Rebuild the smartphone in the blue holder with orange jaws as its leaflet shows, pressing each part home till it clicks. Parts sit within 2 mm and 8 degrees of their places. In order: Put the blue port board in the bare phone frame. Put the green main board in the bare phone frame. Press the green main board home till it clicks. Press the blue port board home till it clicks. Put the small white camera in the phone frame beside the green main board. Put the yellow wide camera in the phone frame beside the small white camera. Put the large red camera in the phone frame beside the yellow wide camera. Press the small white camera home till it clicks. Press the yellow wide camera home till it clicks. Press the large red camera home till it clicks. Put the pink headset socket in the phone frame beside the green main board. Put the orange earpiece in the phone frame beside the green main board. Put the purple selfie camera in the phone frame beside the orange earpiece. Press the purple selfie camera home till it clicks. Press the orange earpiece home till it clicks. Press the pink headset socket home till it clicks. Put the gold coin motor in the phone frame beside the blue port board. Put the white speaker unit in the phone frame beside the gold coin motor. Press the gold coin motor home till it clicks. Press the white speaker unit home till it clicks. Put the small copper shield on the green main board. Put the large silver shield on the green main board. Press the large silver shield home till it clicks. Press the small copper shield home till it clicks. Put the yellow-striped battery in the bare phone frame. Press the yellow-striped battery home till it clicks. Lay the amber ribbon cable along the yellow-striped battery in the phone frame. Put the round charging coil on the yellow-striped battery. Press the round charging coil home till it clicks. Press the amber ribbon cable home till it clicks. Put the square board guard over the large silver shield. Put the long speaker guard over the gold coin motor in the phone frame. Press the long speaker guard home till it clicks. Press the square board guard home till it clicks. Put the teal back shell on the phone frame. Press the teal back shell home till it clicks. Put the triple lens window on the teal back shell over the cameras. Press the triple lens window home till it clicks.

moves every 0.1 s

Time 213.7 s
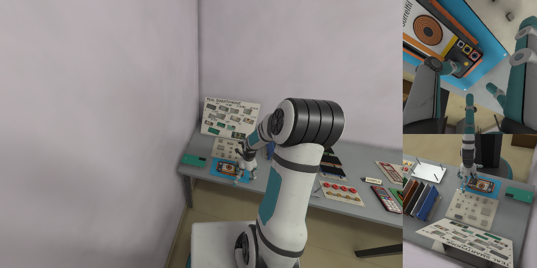C543 R569686359512599495587487453071t500459646i613464629m526536646r474536646l387463629e552542303

R503493498t500488505
R501491499
R500490500
R500492499t500504498
R500495499t500507497
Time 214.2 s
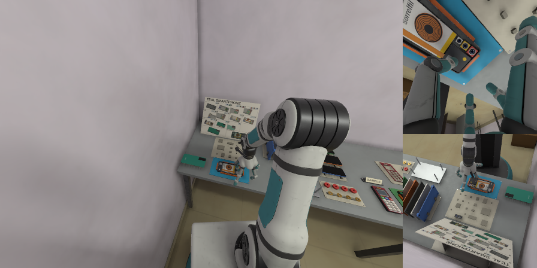C543 R570682359515599493587483453075t500451648i613464629m526536646r474536646l387463629e551541300

hold
Rt500503499
R501499499
hold
R500499500t500499500m501501500r499501500
R494500501499496500500t500495500m503504500r497504500
R487500504499490500500t500492500m505507500r495507500
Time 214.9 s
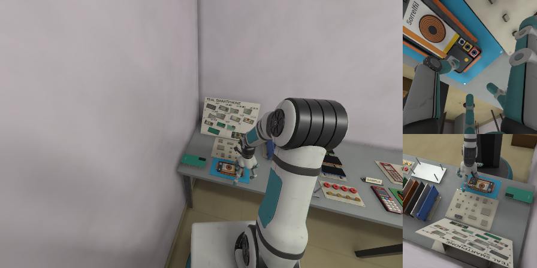C543 R568682359516598492589482457078t500453647i613464629m528538646r472538646l387463629e551541300

R475500508499482501500t500490500m506509500r494509500
R465501512498476501500t500492500
R455502515497469502500
R447502517497463503500
R442502520497459504500
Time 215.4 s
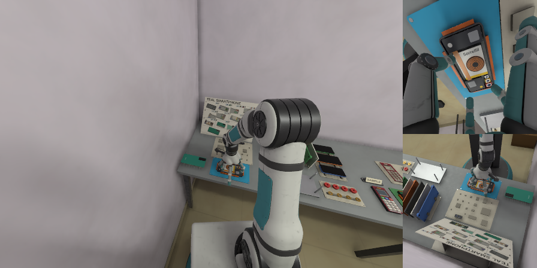C543 R545683367516599496598484511096t500444647i613464629m533545646r467545646l387463629e543543304

R439502521497457504500
R437502522497456505500
R438502522497456506500
R441502521498458507500
R445502519498461507500
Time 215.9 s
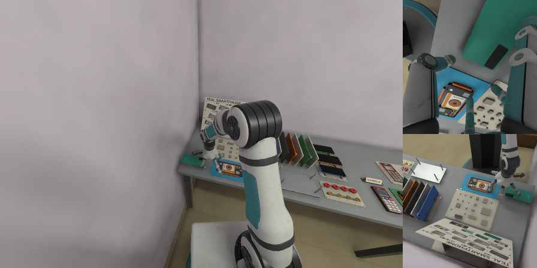C543 R515684378509600501567493574096t500444647i613464629m533545646r467545646l387463629e530548310

R452501517498466507500
R461500514498472506500
R474500510499481505500
R485500506500488503500
R493500502500494502500
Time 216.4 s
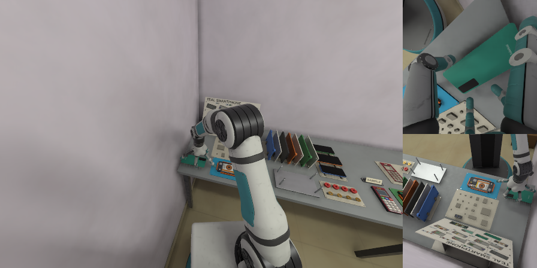C543 R497685385501600500528500596096t500444647i613464629m533545646r467545646l387463629e524554315

R496499501500497501500
hold
hold
hold
R502504499
R502508499501501500500
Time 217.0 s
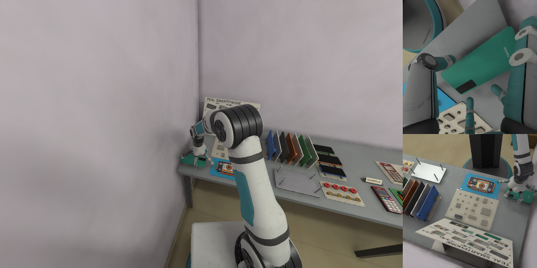C543 R495686386500600500526500597096t500444647i613464629m533545646r467545646l387463629e524554315

R502508499
R501506499
R501504499
hold
R501500499
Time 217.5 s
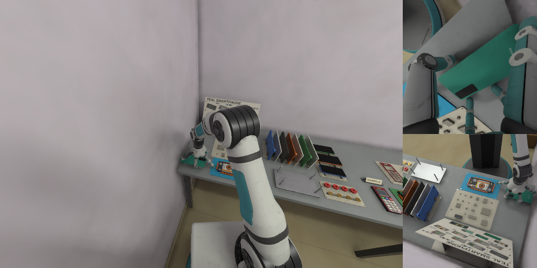C543 R496689385500600501526499596096t500444647i613464629m533545646r467545646l387463629e523556316

Rt500502500m499498500r501499500
Rt500505500m497496500r503496500
Rt500505500
Rt500505500m497496500r503496500
Rt500505500m497496500r503496500
Rt500505500m497496500r503496500
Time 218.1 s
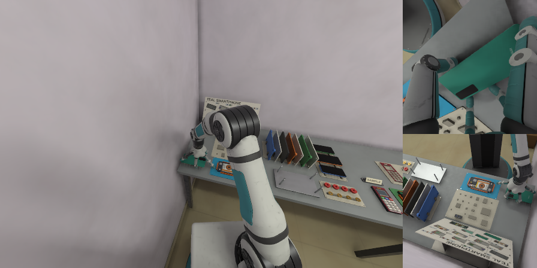C543 R496689385500600501526499596085t500450647i613464629m529541646r471541646l387463629e523556317

Rt500501500m500499500r500499500
Rt500502499i499500501m500499500r500499500l502500501
Ri498501502l503501502
R501497500t500503499i497501503l503501502
R501495500l504501504
R501494499l502501502
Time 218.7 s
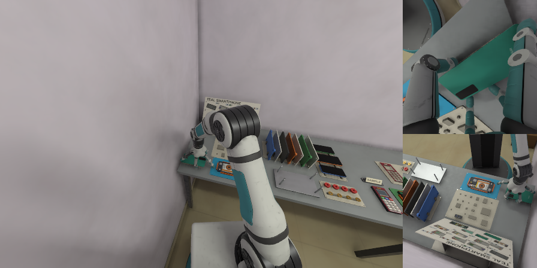C543 R496689386500600501526499596085t500450646i611464631m529541647r471541647l390464632e523556316

R501494499i499500501l504501503
R500495499l501500500
R500496499
hold
hold
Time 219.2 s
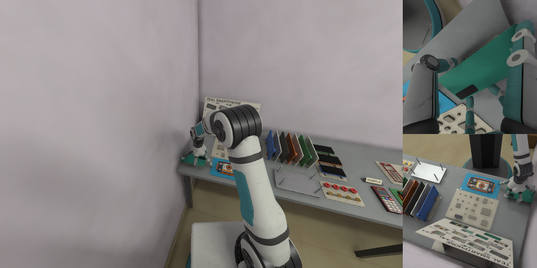C543 R496687386500600501526499596085t500450646i609464633m529541647r471541647l396466637e523555315

hold
R501497499
R503495499
R509494497
R517495495
R529496492500500501500
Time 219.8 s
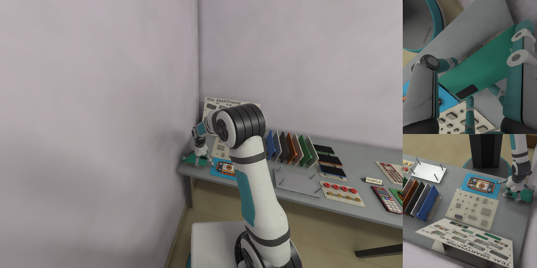C543 R499685385500600501526499596085t500450646i609464633m529541647r471541647l396466637e525553314

R541498488
R551499486
R556499484
R560499483
R561499483
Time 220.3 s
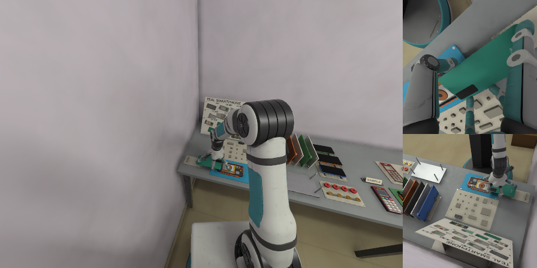C543 R525685377499600501526500596085t500450646i609464633m529541647r471541647l396466637e537547309

R559499484
R555499484
R548499486
R539499489
R525500493
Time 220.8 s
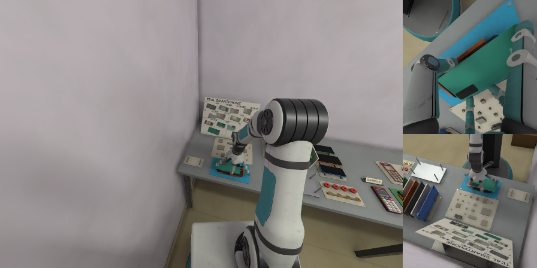C543 R552685370499600501526500596085t500450646i609464633m529541647r471541647l396466637e548543305

R514503495
R506505498
R502505499
R500504500500500499500
R500503499
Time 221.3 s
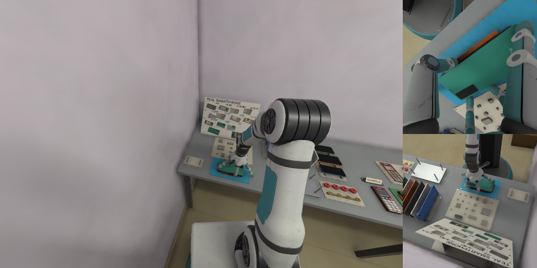C543 R556687369500600500526500596085t500450646i609464633m529541647r471541647l396466637e550544306

R500502499
hold
hold
Rt500501500l497499498
Rt500499500m500499500r500499500l499500500
Rm501500500r500501500
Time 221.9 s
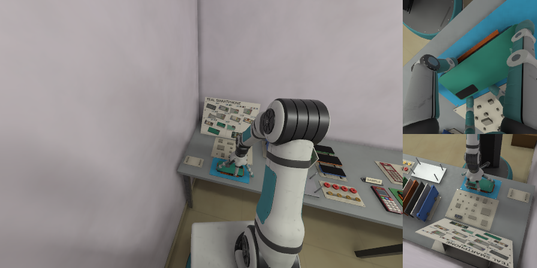C543 R556688369500600501526499596085t500449647i609464633m529541646r471541647l395466636e550545306

Rt500499500m501501500r499501500l501500501
Rt500499500r499502500
Rm502502500
Rt500498500m502503500r498502500
Rm503503500
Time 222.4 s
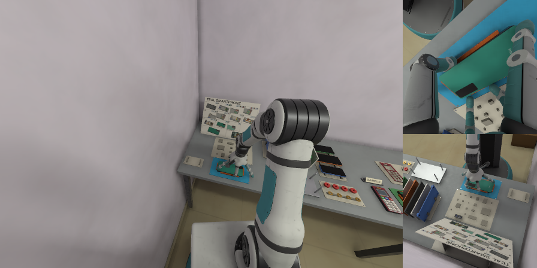C543 R556688369500600501526500596089t500447646i609464633m530543646r469543647l396466637e550545306

R501498500m503503501r499501500
R501495500i501500499m501501500l496499497
R500491501i502499498l494498495
R499489502501500500500i503499497l494498495
R495489509505500499500t500503500i504499496m498497500r502497500l494498494
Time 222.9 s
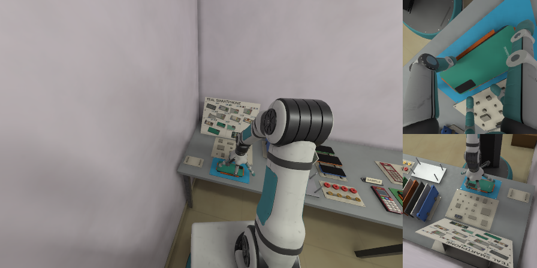C543 R555685370500600501526499596092t500446646i609464633m532544646r469544647l392464633e550543305

R491492518509500498500t500505500m496495500r503496500
R489496522510500498500t500505500m494492500r503496500
R491498520509500498500t500505500m497496500r503496500
R494499513506500498500t500505500m497496500r503496500l496499496
R497499506504500499500t500501500m500499500r500499500
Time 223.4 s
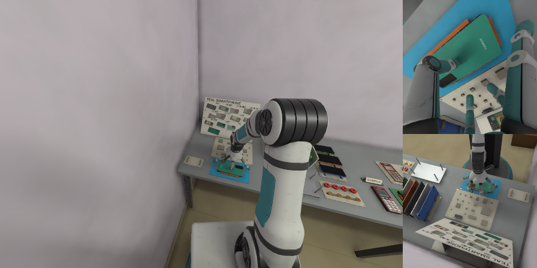C543 R551683380504599516526484595076t500454647i610465632m527537646r473538647l392464633e547543304

R499499502t500502500i502499498m498498500r501498500l497499497
Ri503499497m499499500l496499496
Rt500502500m499499500
Rt500503500i502499498m499498500r502498500l497500498
Rt500501500i503499497m500499500r501499500l496499496
Ri504499496
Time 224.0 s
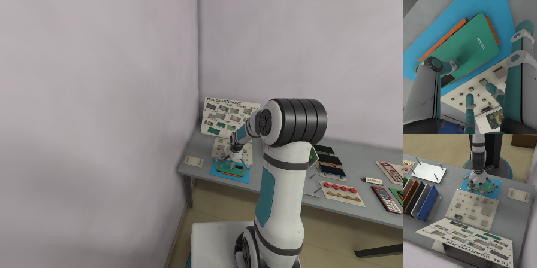C543 R550683381504598517526483595071t500457647i609465633m526535646r474536647l390464632e546543304

Rl497499497
R501500500500499500500
Ri502499498
R500501499
R500503499
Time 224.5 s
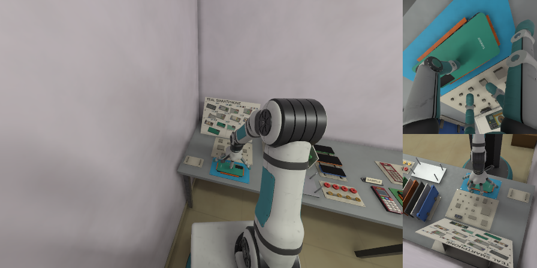C543 R550683381504599517525483595072t500456647i609465632m526535646r474536647l387463629e546543305

R501507499i504499496
R501510499
R501513499
R501517500
R501519501
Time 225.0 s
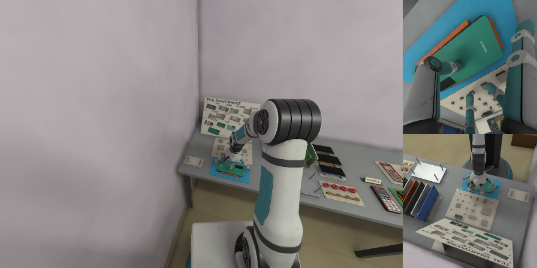C543 R550686381503599515525485596069t500461644i610465632m526535646r474536647l387463629e547545308

R502519503t500494504
R502514504t500492505
R502507504t500491506
R502501504t500490506
R502495502t500491505
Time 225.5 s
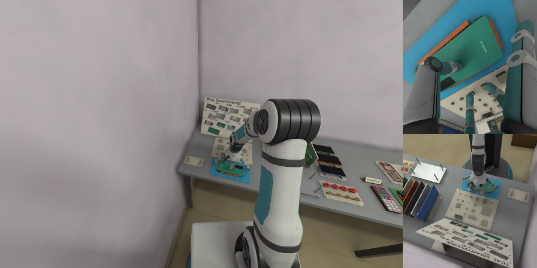C543 R550685381503599514525486596070t500459645i610465632m526535646r474536647l387463629e547545308

R501492501t500501496i503499497m498498496r502497496
R501491499t500508490m496495492r504494492
R501491499t500513486m494493489r506492489
R501494499t500510490m494492490r506492490
R501497499t500509495m494492494r506492494
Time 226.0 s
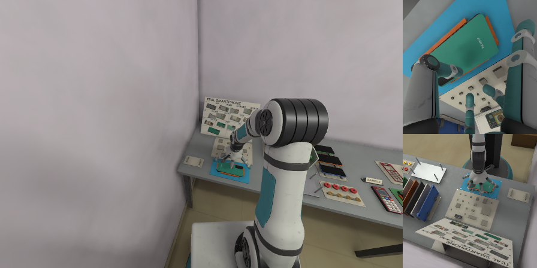C543 R550682381504599516525483595053t500466636i610465632m520528637r479528637l387463629e546543304

Rm494492497r506492497
Rt500504500m499498499r501498499
Rt500503499m498497499r502498499
Rt500493502r501498499l501500501
Rt500496500i501499499m498497499r503496499l504501503
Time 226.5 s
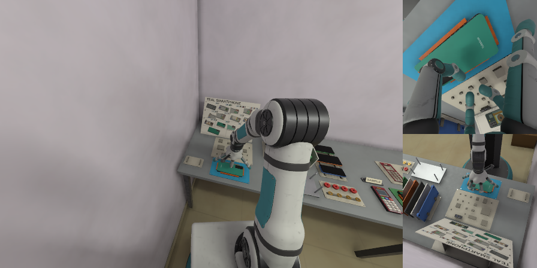C543 R550682381504599517525483595036t500473633i610465632m515521632r485521633l387463629e546543304

R502500503t500506500i503499497m499498500r502497500l501500500
R506501509t500507499m497496500r503496500l499500499
R513502520499500501500t500506499
R519503532498500501500t500500499m500500501r500499500
R525505541497500501500t500502499i501500499m500500499r500499499l502501502
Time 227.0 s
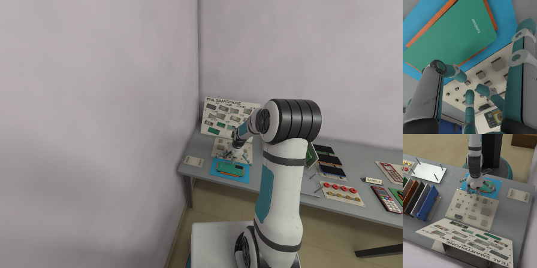C543 R554682387503599516525484595027t500477633i611464631m512517632r488517632l387464629e549547310

R529506548497500500500t500501500i502499498m499499500r500499500l500499500
R531506552497501500500t500499500m500499500r501500500l500499500
R531506552498501501500t500500499i501499498m499499500r501499500l502500502
R530506549498500501500t500501500i499500500l504502504
R527505545498500500500i499500501
